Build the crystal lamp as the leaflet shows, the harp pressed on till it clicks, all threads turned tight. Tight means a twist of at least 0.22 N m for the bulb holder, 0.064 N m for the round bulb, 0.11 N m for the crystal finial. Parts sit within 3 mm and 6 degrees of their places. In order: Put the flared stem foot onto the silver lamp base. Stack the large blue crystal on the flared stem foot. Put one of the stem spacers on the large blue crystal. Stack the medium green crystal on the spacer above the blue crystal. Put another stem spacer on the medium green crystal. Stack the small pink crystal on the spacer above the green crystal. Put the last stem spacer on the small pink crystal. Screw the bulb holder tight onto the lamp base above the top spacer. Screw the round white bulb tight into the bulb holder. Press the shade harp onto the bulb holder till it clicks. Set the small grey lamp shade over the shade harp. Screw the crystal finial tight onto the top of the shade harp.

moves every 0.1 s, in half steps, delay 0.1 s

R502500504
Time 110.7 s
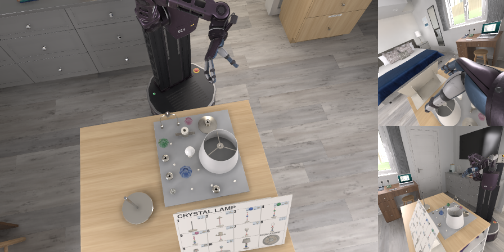C565 R525695393551553432420502441080t513490603i518589604m503590605r489590602l476588586e459665459

R501496502
R501486502e500488500
R501474502e500474500
R502462504e500462500
R502452504e500458500
R502444504e501456502
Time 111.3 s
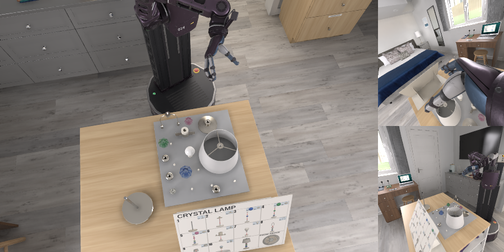C565 R525690393551553432420502441080t513490603i518589604m503590605r489590602l476588586e459660459

R501450502e501456502
R502456504e500456500
R503458503e499458498
R503456501e500458500
R501456502e500458500
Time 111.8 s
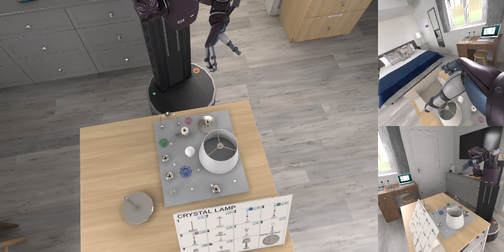C565 R525677394551553432419502441080t513490603i518589604m503590605r489590602l476588586e459649459

R502454504e500456500
R502456504e500456500
R502458504e500456500
R502456504e500456500
R501456502e500456500
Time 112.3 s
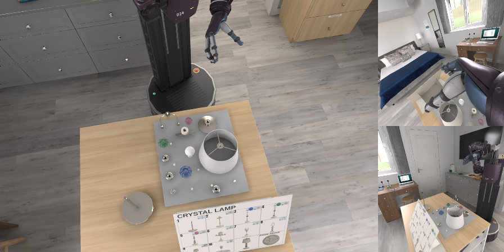C565 R525666394551553432419502441080t513490603i518589604m503590605r489590602l476588586e459637459

R501456502e500456500
R502458504e500458500
R502460504e502458499
R503470503e501460497
R503484501e501474497
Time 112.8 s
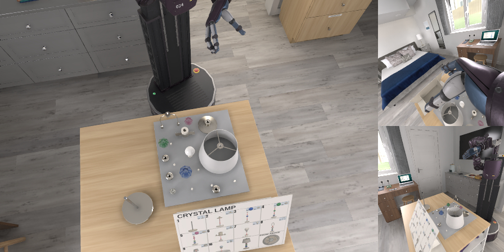C565 R525655394551553432419502441080t513490603i518589604m503590605r489590602l476588586e459626459

hold
R501498502
hold
hold
hold
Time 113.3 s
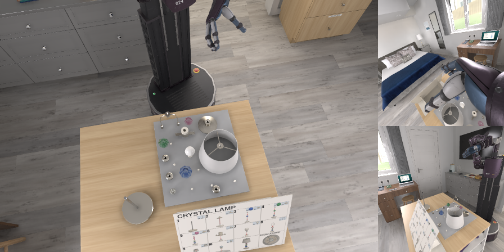C565 R525653393551553432420502441080t513490603i518589604m503590605r489590602l476588586e459623459

B500498503
B500494511
B499487523
B499481536
B499474548
B500469557
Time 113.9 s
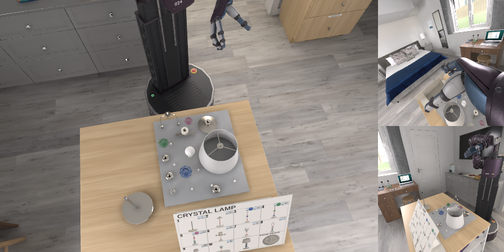C565 R530653395555553435423501436080t513490603i518589604m503590605r489590602l476588586e459623456

B500464565
R500500500 B500460572
B500457577
B500457579
B501457580
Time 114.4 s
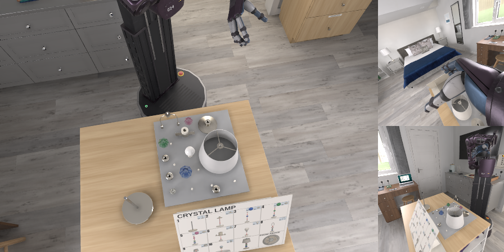C565 R545653401569553450441502419080t513490603i518589604m503590605r489590602l476588586e463623444

B501457579
B500459575
B500462570
B500466562
B500471552
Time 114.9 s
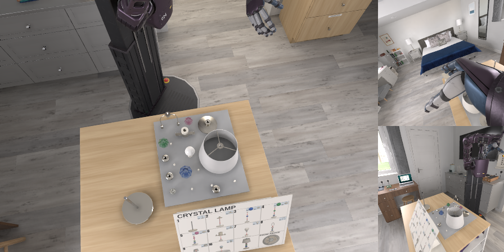C565 R561653412580553471465502406080t513490603i518589604m503590605r489590602l476588586e470623431

B499477541
B499484530
B499491518
hold
hold
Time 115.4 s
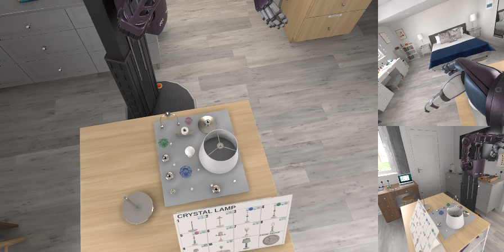C565 R568653420583553483478502402080t513490603i518589604m503590605r489590602l476588586e475623426

hold
hold
hold
hold
Ri499500500m500489500r500496501
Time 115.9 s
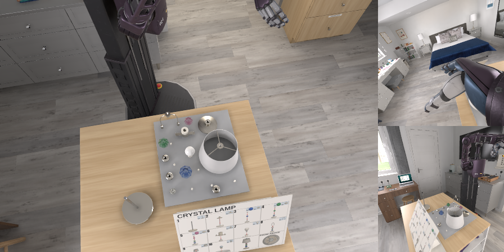C565 R568653420583553483479502402080t513490603i518589604m503590605r489590602l476588586e475623426

Ri497500500m500467492r500476499l501487505
Ri496500500m501452473r501449481l504461502
Ri496500500m502460461r502450459l506447481
Rm502479466r503470456l505459462
Rl503483464
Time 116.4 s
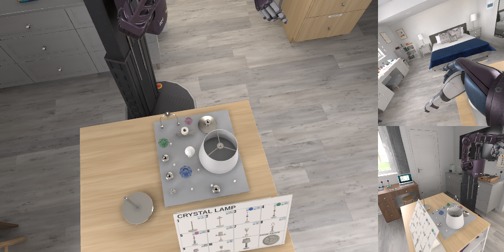C565 R568653420583553483479502402063t513490603i514589604m504542581r490541585l479550588e475623426

Rm500499493l501498482
Rr500501497
R500500504r500500498l501500498
R504506509506498500500r500500499
R513516516516496498500
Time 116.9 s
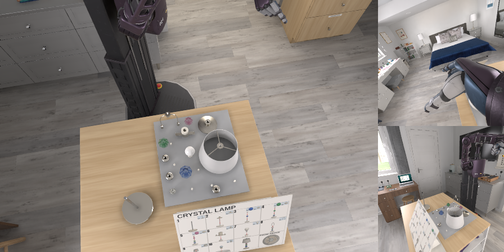C565 R568653420583553483479502402060t513489603i513588604m505537562r492534556l482532553e475623426

R523528525529494497500l500500499
R531540535542492498500
R538548545557492496500e535536460
R541550553571494495500l500500499e542548450
R544548555586498493500e545558445
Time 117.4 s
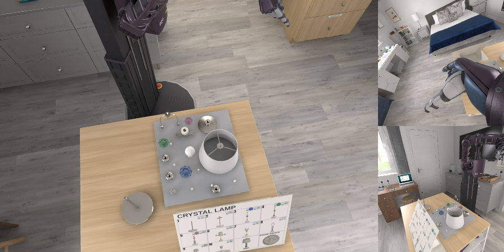C565 R573659426585553500483526405060t513489603i513588604m505537562r492534556l482532551e481628420

R546542550599502494500e542568440
R546532540611508496500e540580434
R548520522621516496500e537592431
R548506491630526497500e527604429
R548498453636536499500e518612428
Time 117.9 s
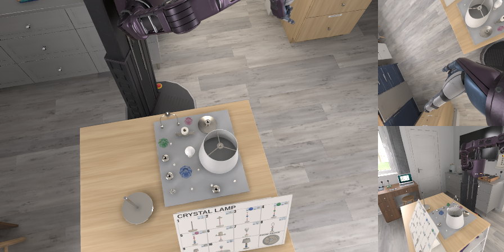C565 R587670440589528537484594469060t513489603i513588604m505537562r492534556l482532550e492646405

R546496406641544501500e506618429
R540500359642552503500e490620433
R527514310640558504500e477620438
R506534269634564502500e461614442
R479558236632570500500e448610448
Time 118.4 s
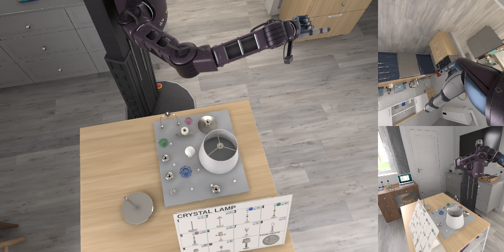C565 R599670410600496507496556583060t513489603i513588604m505537562r492534556l482532550e493675389

R445578220626574496500e439600451
R410592219616574494500e434590460
R377600228604574490500
R350602248592572487500
R334596278580570485500
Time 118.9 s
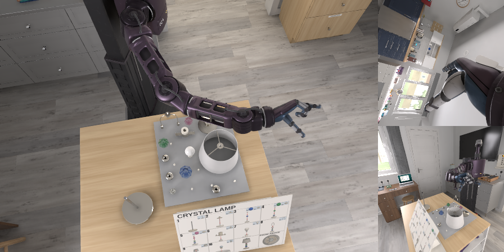C565 R582691338584519450553456573060t513489603i513588604m505537562r492534556l482532550e477699377

R328584311569564483500
R331572344557558481500
R344556376545550484500
R365542406535542486500
R393528433525534488500
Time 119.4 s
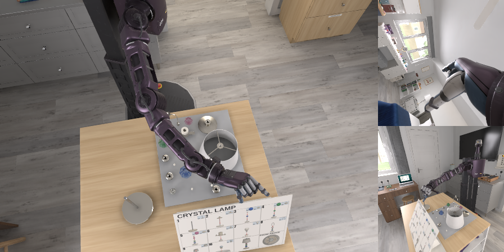C565 R538713290556545431564423502060t513489603i513588604m505537562r492534556l482532550e460707373

R424518457518524491500
R457508479509514496500
hold
R497498503500502500500
hold
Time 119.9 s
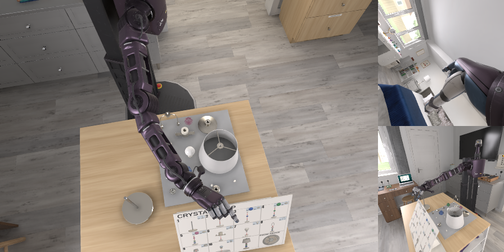C565 R521718278547552429557420480060t513489603i513588604m505537562r492534556l482532550e455708372

hold
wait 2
R500496504
R503490503502502495500
R506478500504508488500
R511462495507512480500
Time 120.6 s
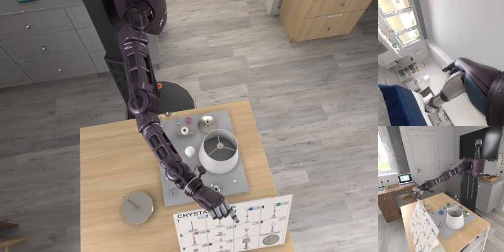C565 R521718278547552429556420479060t513489603i513588604m505537562r492534556l482532550e455708372

R512450493513516473500
R509438490518522465500
R506430489521526457500
R496426484525530449500e546494512
R485430484531534442500e548492513
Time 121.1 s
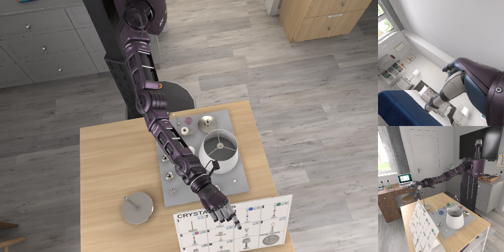C565 R524704275549548427528412461060t513489603i513588604m505537562r492534556l482532550e462707373

R472430483538540433500
R462446487545540430500
R458470493549540430500
R458492502553542429500e553478519
R461516511556542430500e553478524
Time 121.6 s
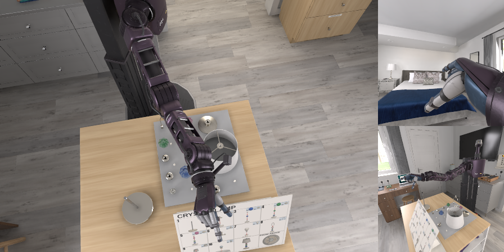C565 R516691270552546428458441432060t513489603i513588604m505537562r492534556l482532550e474703376

R471540525562538434500e551476525
R482554535561536438500e546474522
R498564548564534444500e542470524
R511568558562530451500e539470521
R522566565561526458500e529468518
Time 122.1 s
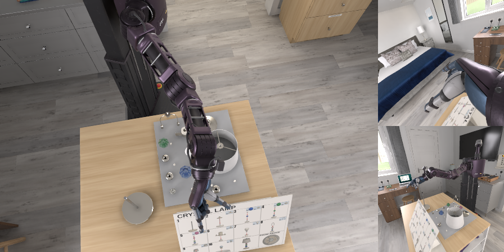C565 R512703278558552437421514440060t513489603i513588604m505537562r492534556l482532550e487698383

R528560569556520467500e527470519
R530550568549516476500e522476517
R527538560540512482500e516480513
R521526547532508487500e509482507
R515516533520504492500e503488503
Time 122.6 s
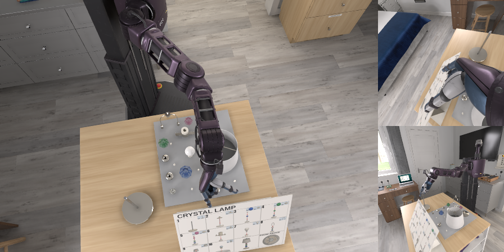C565 R519717292562560450422553466060t513489603i513588604m505537562r492534556l482532550e494692388

R505508517
hold
R499498503500500500500
R499496503
hold
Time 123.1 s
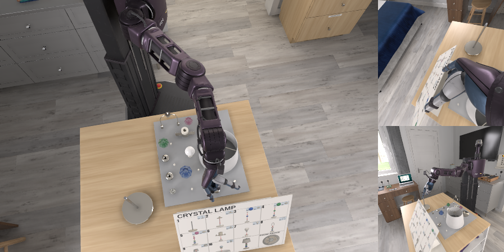C565 R521719296564562455424558473060t513489603i513588604m505537562r492534556l482532550e495690389

hold
hold
R499496507
R497496508
hold
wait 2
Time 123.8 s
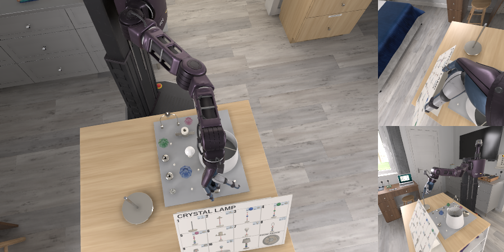C565 R521719297564562455424558473060t513489603i513588604m505537562r492534556l482532550e496691390

Re497490497
Re500478500
Re503466501
Re501462502
Re497462499
Re494464496
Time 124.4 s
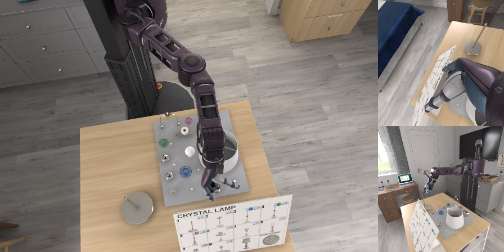C565 R521719297564562455424559473060t513489603i513588604m505537562r492534556l482532550e497685391

R497498503e491468495
Re488468492
R496504512501496502500t500510501i500489501e496470506
R491518532500488504500t500512501i500488501e518470527
R487534553499478509500t500514501i500487501e533470543
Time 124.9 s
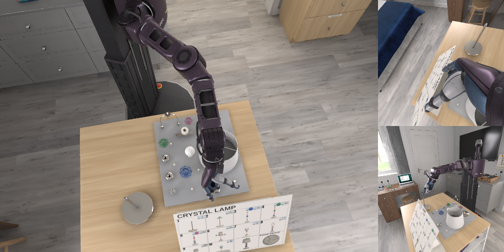C565 R521719297564562455424558472057t513491604i513586605m505537562r492534556l482532550e496676391

R482544568497472514500t500512500i500490500e530462548
R479550575497468514500t500503500i500498500
R478554578497466514500t501513499i501488499m500500499r500500499l500501499
R476558579495464515500t500504500i500497500m501500500r501500500l500501500
R478556578493464516500i500497500r500500501
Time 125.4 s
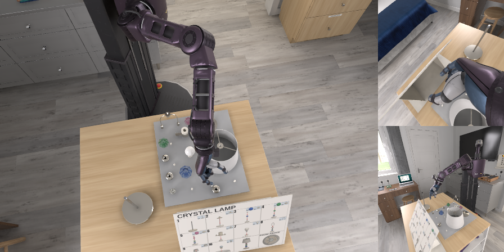C565 R517731314567568470428550452034t513507605i513570606m505537562r492534555l482533550e502665402

R478552574494468513500t499500500m500500501r500500501e451442481
R483542565496474512500e462464481
R482538557496476512500e511502511
R484536552496478510500e555538540
R485540560493474509500
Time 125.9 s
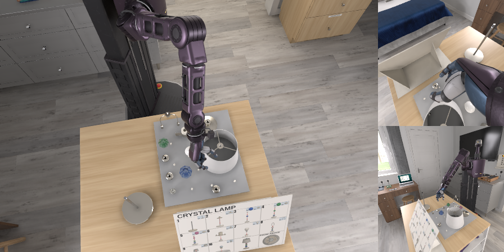C565 R512744332565574485439540432027t513512604i513567606m505537563r492534556l482533550e497655403

R484548571492468512500
R480552577489466511500
R478552580489466511500
R481552581489466511500e536576552
R483556585489464509500e524560538
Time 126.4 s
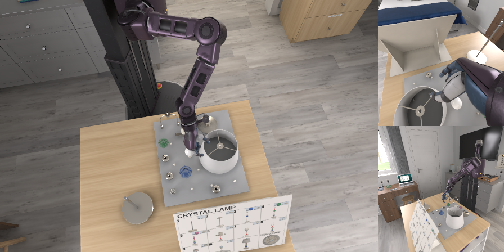C565 R507757350560580496456529415027t512512604i513567606m505537563r492534556l482533550e514675419

R483556585489464509500e513542521
R484554584486466508500e508536514
R487552585486466508500e506540515
R490552588488466507500e505540511
R493550585487466505500e502544510
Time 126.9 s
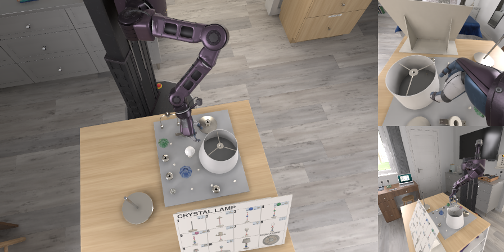C565 R503771372553584504483515403027t512512604i513567606m505537563r492534556l482533550e518688426

R496548580487468505500e505564539
R495546573487472505500e506578569
R501542566490476502500e498582581
R506540552492478501500
R508534536492482501500
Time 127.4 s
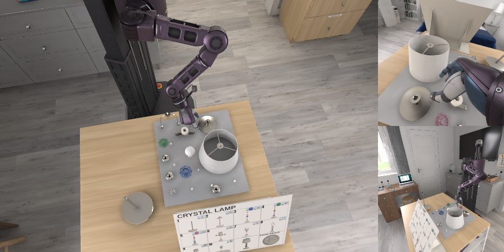C565 R502784392548587508509504400027t512512604i513567606m505537563r492534556l482533550e519704439

R506522519
hold
hold
hold
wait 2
R500500500
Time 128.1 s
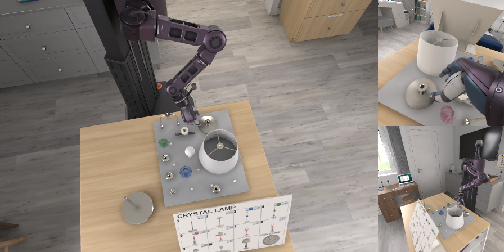C565 R503789396547588508517500401027t512512604i513567606m505537563r492534556l482533550e518710445

R501500497
hold
hold
hold
R517520510t500502500i500497500r500500499
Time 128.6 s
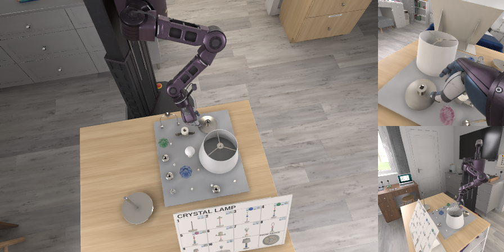C565 R504789396547588508517500401027t512512604i513567606m505537563r492534556l482533550e518710445

R536542514500498500500t500507499i500492499m500500498r500500498l500500499e495520530
R541548516t500503500i500497500m500500499r500500499l500499500
R536542514t501509499i501492499m500500498r500500499l500500499
R526536511t500498500i500502500m500500501r500500501l500500501
R517528506t500504500i499495500
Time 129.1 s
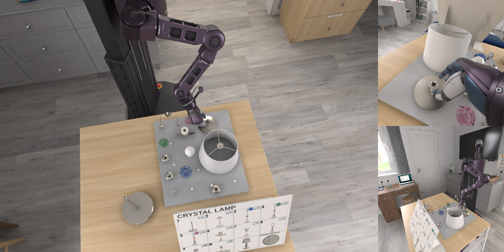C565 R511798398547588509518501402019t513517604i513562605m505537561r492534555l482533550e517714450

R508514503
R503504501
Rt500503501i500497500
Rt500499500
Rt500505499i501492498m500500499r500500499l501500499
Rt501511497i502487496m500500497r500500497l501500498
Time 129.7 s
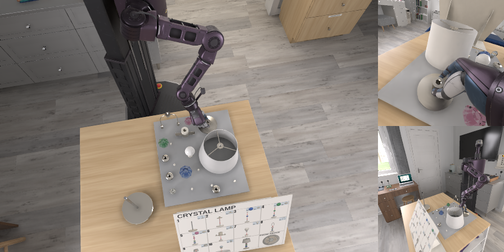C565 R514802399547588509518501402015t513520605i512558606m505536562r492534556l482533550e516716451

Rt501515496i502485495
R499498503i502487496m500500497l501500498
R499494503t501515496i502487496m500500497r500500498l500500498
R499470503r500500498
R499442503500502500500m500500497r500500498l500500498
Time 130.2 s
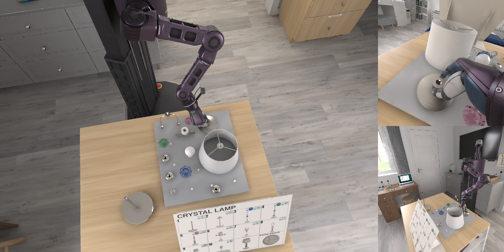C565 R513801399547588509518501402012t513521604i513555605m505537558r492534552l482533547e516716451

R497418499500506500500e517434510
R495402493498510501500t502514496m500500497r500500498l500500498e516418502
R488394481497512499500e514410488
R480394467500512500500e511402463
R468408448502512499500m500501499r500501498l500501498
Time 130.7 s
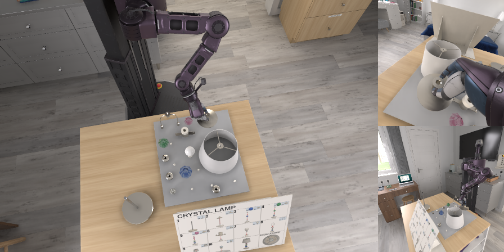C565 R512778396547588505510500401012t513521604i513556605m505537554r492533550l482533545e520699452

R459424430500512500500e489408382
R449446417500512500500e473412347
R442462409500512500500e463438362
R436470407500512500500t500514496m500500499r499501499l500501499e459470389
R434470412500512500500e458480407
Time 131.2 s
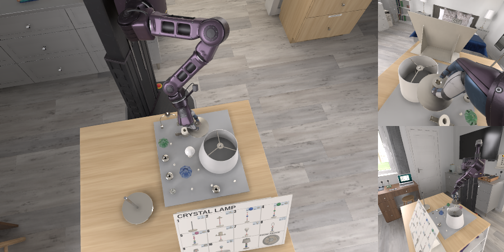C565 R500763375547588500499500400013t514521604i513556605m505538553r492534548l482534543e516677424

R432468413500514500500e456482419
R429468415498514501500e459490430
R427468415498514501500e457494436
R425468416500512500500
R426468418500512500500
